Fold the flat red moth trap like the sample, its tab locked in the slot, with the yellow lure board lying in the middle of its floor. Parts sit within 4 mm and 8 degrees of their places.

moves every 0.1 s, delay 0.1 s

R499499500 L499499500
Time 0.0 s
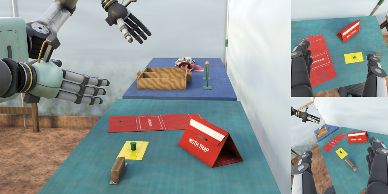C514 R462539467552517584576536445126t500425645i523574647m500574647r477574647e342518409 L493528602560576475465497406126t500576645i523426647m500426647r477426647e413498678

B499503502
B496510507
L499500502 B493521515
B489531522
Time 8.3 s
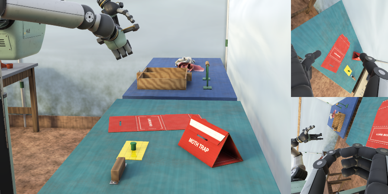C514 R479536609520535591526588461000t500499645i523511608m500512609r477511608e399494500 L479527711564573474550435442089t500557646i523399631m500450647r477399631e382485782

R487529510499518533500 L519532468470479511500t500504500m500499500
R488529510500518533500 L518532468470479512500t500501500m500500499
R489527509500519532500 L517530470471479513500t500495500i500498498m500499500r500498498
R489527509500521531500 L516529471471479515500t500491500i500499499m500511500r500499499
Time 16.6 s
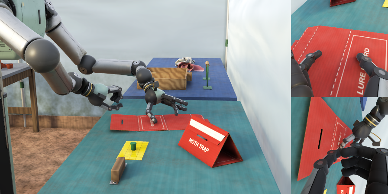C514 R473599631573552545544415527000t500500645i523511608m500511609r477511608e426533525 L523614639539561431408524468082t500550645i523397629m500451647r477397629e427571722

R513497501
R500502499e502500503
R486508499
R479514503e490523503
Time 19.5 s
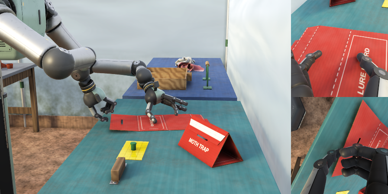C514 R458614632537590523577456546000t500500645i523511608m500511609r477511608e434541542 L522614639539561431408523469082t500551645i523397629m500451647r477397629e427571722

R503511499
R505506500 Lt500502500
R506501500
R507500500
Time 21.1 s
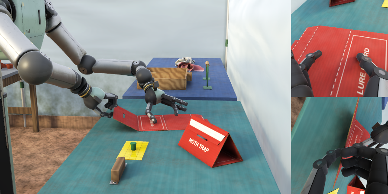C514 R465608632563568538558426535000t500499645i523511608m500511609r477511608e420542524 L522614638539561431408523469082t500550645i523397629m500451647r477397629e427571722

R515488500506500489500t500502499
R515488500505500491500
R516490500504500494500
R517491501503501496500t500502500
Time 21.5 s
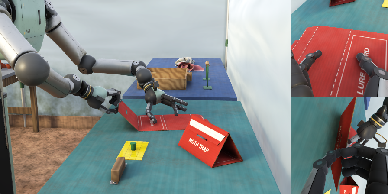C514 R472603632572554543546416528000t500500645i523511608m500511609r477511608e418543524 L522614638539561431408523469082t500550645i523397629m500451647r477397629e427571722

R516491501
R515492501
R507496501
R493503500e500501501
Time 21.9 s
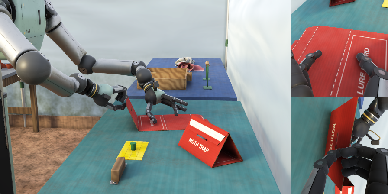C514 R479599632574550544543413525000t500501645i523511608m500511609r477511608e420542524 L522614638539561431408523469082t500550645i523397629m500451647r477397629e427571722

R482511501e496508503
R478516505e495515507
R479518509t500499500e496519511
R484516512e499519514
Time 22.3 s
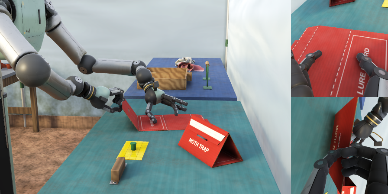C514 R473603633574550544543414525000t500501645i523511608m500511609r477511608e418545525 L522614638539561431408523469082t500550645i523397629m500451647r477397629e427571722

R488514514e500516515
R491511512e501512513
R494507508500500499500
hold
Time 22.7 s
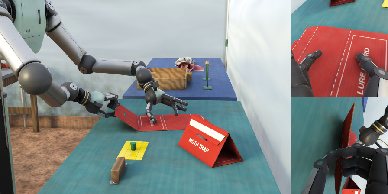C514 R468610638574550544543413525000t500500645i523511608m500511609r477511608e418552531 L522614638539561431408523469082t500550645i523397629m500451647r477397629e427571722

R498500501
hold
R499500500
hold
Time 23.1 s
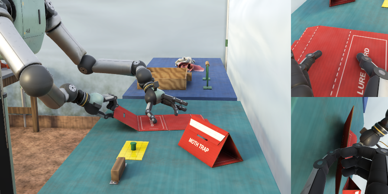C514 R467610639575550544543413525000t500500645i523511608m500511609r477511608e418553533 L522614638539561431408523469082t500550645i523397629m500451647r477397629e427571722

hold
hold
R500500499
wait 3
L502497506501498499500
L506490513502496499500
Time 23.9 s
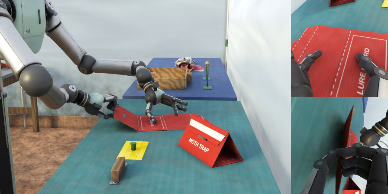C514 R468611639575550544543413525000t500500645i523511608m500511609r477511608e418553532 L522614638539561431408523469082t500550645i523397629m500451647r477397629e427571722

L513486523501496499500t500501500
L519488531500496499500t500499500
L524492538500496500500
L524496538500496500500
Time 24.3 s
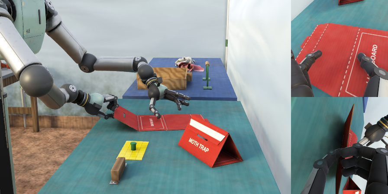C514 R468611639575550544543413525000t500500645i523511608m500511609r477511608e418553532 L528610648543561434410524464083t500552645i523397629m500451647r477397629e428569726

L523500537500496500500
L519504532500496500500
L515507526500496500500
L511509519500497499500
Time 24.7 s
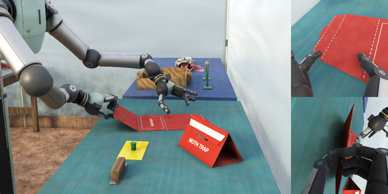C514 R468611639575550544543413525000t500500645i523511608m500511609r477511608e418553532 L538610663547561436412524459083t500551645i523397629m500451647r477397629e432564729

L507510512500497499500
R499498500 L503509506
R502491501 L500505502501499500500
R507482502
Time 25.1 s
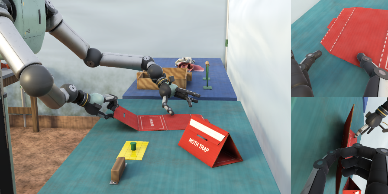C514 R468610639575550544543413525000t500500645i523511608m500511609r477511608e418553532 L542614669549560438414524455083t500552645i523397629m500451647r477397629e434563729

R513474502 L499504501501499500500
R518469501e511479492 Lt500498500
R522469501e512477492
R525471501e511478493
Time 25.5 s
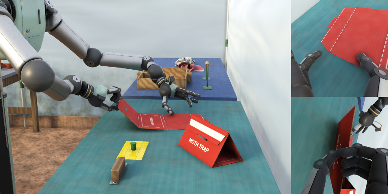C514 R473600639575549544543413525000t500500645i523511608m500511609r477511608e421548530 L542614669550561438414523454083t500552645i523397629m500451647r477397629e434563729

R527474501500500501500e510480495
R529475502e510482498
R530477502e510485501 Lt500497501
R531477502e511486503
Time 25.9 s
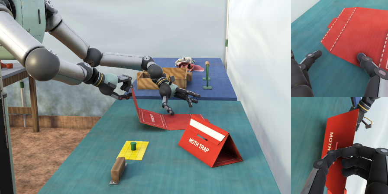C514 R485589640575550544543413525000t500500645i523511608m500511609r477511608e426539529 L542614669549561438414523454083t500552645i523397629m500451647r477397629e434563729

R533479502e512487505
R533481502e512488507 Le501498502
R534484502e512490509 Lt500497500
R536487502e512491511
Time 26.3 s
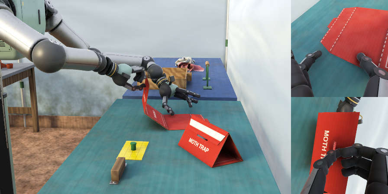C514 R499580641575550544543413525000t500500645i523511608m500511609r477511608e430534531 L542614669549561438414523454083t500551645i523397629m500451647r477397629e434562729

R536490501e512492512
R536492501e511493513
R534495502e511495514 Lt500496500
R531498502e510496514
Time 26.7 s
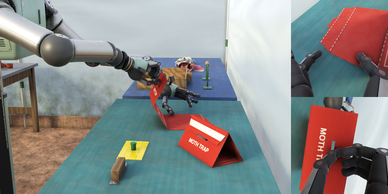C514 R515576641575550544543413525000t500500645i523511608m500511609r477511608e435530536 L542614669549561438414523454083t500551645i523397629m500451647r477397629e434562729

R525500501
R517499500
R500498500
R484495499
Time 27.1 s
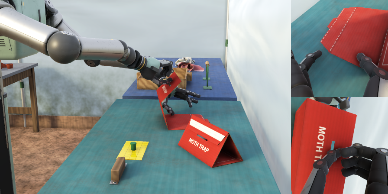C514 R526575642574550544543413526000t500500645i523511608m500511609r477511608e439529540 L542614669549561438414523454082t500551645i523397629m500451647r477397629e434562729

R470494498
R464493498e492499486
R460497498e491500485
R460501498e489504486 Lt500497501
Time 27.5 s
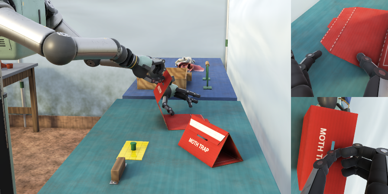C514 R516573642575550544543413526000t500500645i523511608m500511609r477511608e436529536 L542614669549561438414523454082t500551645i523397629m500451647r477397629e434562729

R460507498e489506488
R461509498
R461513498
R463516498 L499502501
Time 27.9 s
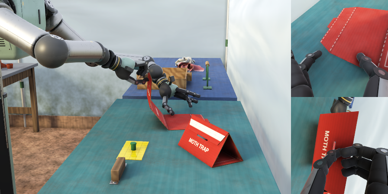C514 R498575641575550544543413526000t500500645i523511608m500511609r477511608e431531530 L542614669549561438414523454082t500550645i523397629m500451647r477397629e434562729

R464520498 L497496505502502499500
R466523498e490513497 L494489511502505499500
R469525499e492513500 L488483514500507499500t500500499
R471528499e492517503 L481482516500507499500t500502500
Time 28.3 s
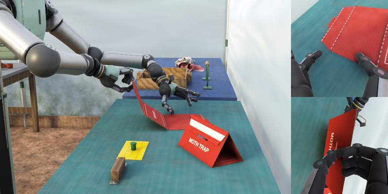C514 R483584640574550544543414525000t500500645i523511608m500511609r477511608e426537527 L541612672547562437413524457080t500548646i523397629m500451647r477397629e434561732

R474531499e492520506 L476485516500506500500
R477534498500500499500e492521508 L474488515500506500500t500502500
R481536498e491522509 L475493512500505500500
R484536498e490521509 L479495510500504500500
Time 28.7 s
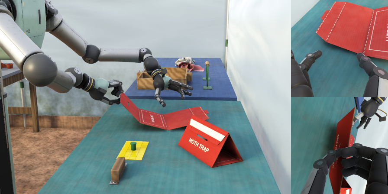C514 R473595640574551544544414526000t500500645i523511608m500511609r477511608e422545529 L534606678543561433410524465081t500550645i523397629m500451647r477397629e429560740

R481531498e490519508 L482496507
R478525496499500500500 L485497505500502500500
R475512492494499500500 L491499503
R476499488488497501500
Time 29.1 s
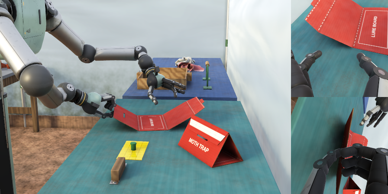C514 R464611639574551544543414526000t500500645i523511608m500511609r477511608e417554532 L524605682539562431408524470082t500551645i523397629m500451647r477397629e423560746

R481492485482495502500
R487490485478494503500e511484495
R493490486478493503500e509482492 L499499499
R496491487481493504500e494491485
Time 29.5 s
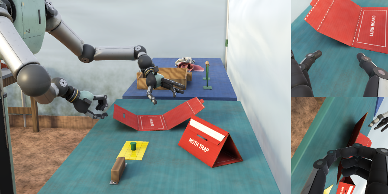C514 R456610633570562535543424549000t500500645i523511608m500511609r477511608e418551530 L524605683538561431408524470082t500551645i523397629m500451647r477397629e423560746

R497492489484494504500e474508482
R497492491489495503500e463521487
R498494491492496502500e458528494
R498496493493496502500e454537504
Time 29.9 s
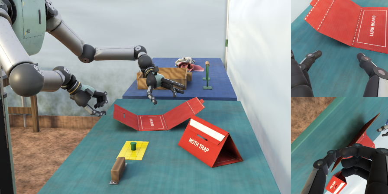C514 R455606628564573526540440569000t500500645i523511608m500511609r477511608e411552525 L524605683538561431408524470082t500551645i523397629m500451647r477397629e423560746

R500496492493496502500e450542514 L499499499
R502494493492496501500e448545526
R502494492492496502500e444546538
R503493491492496502500e439546557
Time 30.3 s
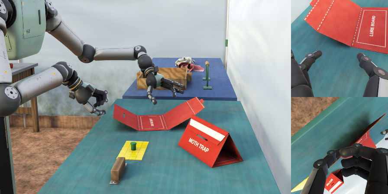C514 R456604625560577521537450578000t500500645i523511608m500511609r477511608e390570530 L524605682538561431408524470082t500551645i523397629m500451647r477397629e423560746

R505493486490496503500e440541571
R505494483489496504500e454528570
R506493484489495504500
R511489480487493504500
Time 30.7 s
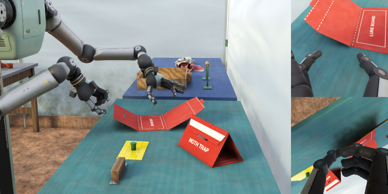C514 R457602620556582515534461585000t500500645i523511608m500511609r477511608e364586558 L523605682538561431408524470082t500551645i523397629m500451647r477397629e423560746

R517486473484490506500
R520485469482488509500
R522484469483488509500
R522485470487491507500
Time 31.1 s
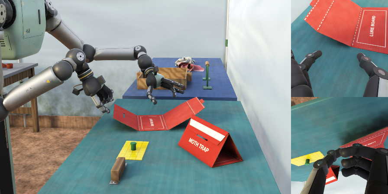C514 R463598608545589502523486596000t500500645i523511608m500511609r477511608e365589585 L524605682538561431408524470082t500551645i523397629m500451647r477397629e423560746

R521487471493495503500
R518489474497498501500
R514492480
R509494487
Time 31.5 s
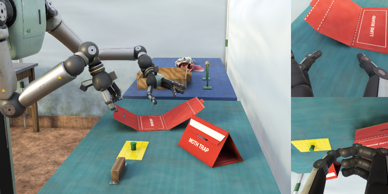C514 R472593596538592495515500599000t500500645i523511608m500511609r477511608e377588592 L524605682538562431408524470082t500551645i523397629m500451647r477397629e423560746

hold
hold
hold
hold
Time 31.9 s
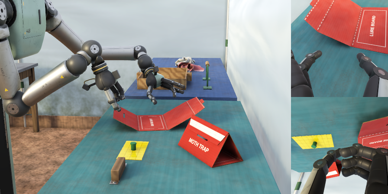C514 R474592592538592494515500599000t500500645i523511608m500511609r477511608e380587593 L524605683538561431408524470082t500551645i523397629m500451647r477397629e423560746

hold
R499499499
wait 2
R499499499
Rt500495502i500502505m500501505r500502505
Rt500476507i500520526m500511523r500520526
Rt500455508i500553536m500536537r500553536
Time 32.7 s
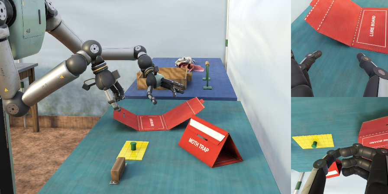C514 R474592592539592494515500599000t500498646i523512611m500512612r477512611e380587592 L524605682538561431408524470082t500551645i523397629m500451647r477397629e423560746

Rt500441502i500581519m500553532r500581519
Rt500445495i500567501m500547516r500567501
Rt500460492i500539488r500539488
Rt500476493i500515490m500515498r500515490
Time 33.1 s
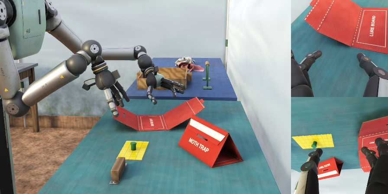C514 R474592592539592494515500599105t500441651i523589639m500564648r477589639e380587592 L524605682538561431408524470082t500551645i523397629m500451647r477397629e423560746

Ri500510493r500510493
Ri500507494m500503499r500507494
R501500492t500502499m500495500
R503502481t500506499m500491500
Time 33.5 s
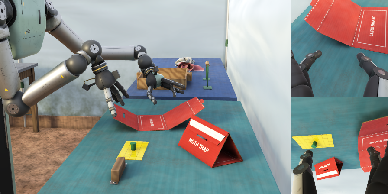C514 R475592592539592494515500599126t500425646i523601630m500573647r477601630e380587592 L524605682538561431408524470082t500551645i523397629m500451647r477397629e423560746

R506505470t500509500m500489500
R508508461t500510499i500501500m500490499r500501500e504500493
R510511457t500509500m500490500e505501488
R511513458t500508500m500489500
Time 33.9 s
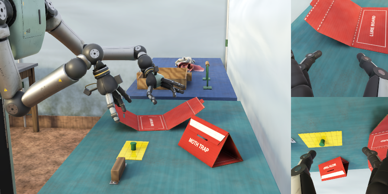C514 R478595578538592494515500599106t500436645i523603628m500560647r477603628e381587592 L524605683538561431408524470082t500551645i523397629m500451647r477397629e423560746

R511515464t500507500m500489500
R510516472t500507500m500489500
R508516480t500507499m500489500
R506515488t500508499m500489500
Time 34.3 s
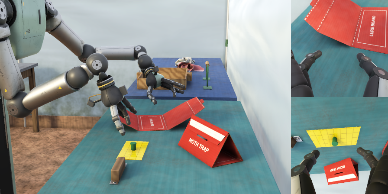C514 R482601565538592495515500599088t500443646i523603629m500548647r477603629e384587589 L524605682538561431408524470082t500551645i523397629m500451647r477397629e423560746

R504511494t500508500m500488500
R501504498t500509500m500488500
Rt500509500m500494500
Rt500509500m500495500
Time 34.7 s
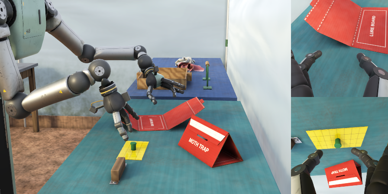C514 R484605562538592494515500599067t500451645i523603629m500535647r477603629e384587586 L524605682538561431408524470082t500551645i523397629m500451647r477397629e423560746

Rt500509500m500496500
Rt500509500
Rt500511500
Rt500503500m500494499
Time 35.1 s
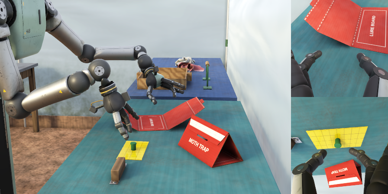C514 R484605562539592494515500599050t500462645i523603629m500530647r477603629e384587586 L524605682538561431408524470082t500551645i523397629m500451647r477397629e423560746

Rt500510498i500497502m500483495r500497502
R501505498t500502500i500499500m500501500r500499500
R503512496t500503499i500501499m500501500r500501499
R506518495t500501500m500509502
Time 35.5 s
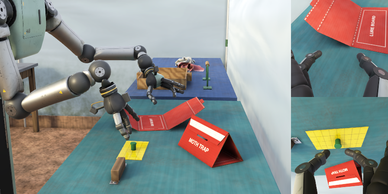C514 R485607562539592494515500599036t500469645i523600631m500522645r477600631e384587586 L524605683538561431408524470082t500551645i523397629m500451647r477397629e423560746

R507520496
R506518498
R505514499
R502508499
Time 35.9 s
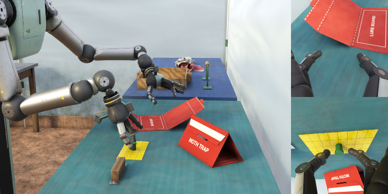C514 R488615561538592494515500599041t500469645i523603629m500528646r477603629e383588581 L524605682538561431408524470082t500551645i523397629m500451647r477397629e423560746

hold
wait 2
Rt500503500m500497500
Rt500507500m500493500
Rt500510500m500490500
